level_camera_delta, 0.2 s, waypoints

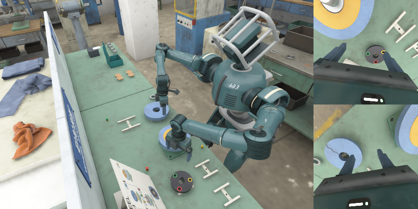R -9 776 894, -1 100 -1, 13 -1 -99, 66. L 56 789 574, -1 100 0, 77 1 -64, 110. Base. Camera 912, -4 63 77, 100 6 0

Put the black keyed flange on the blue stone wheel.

R487509544500506500500 L498513467500500500500 B500500500
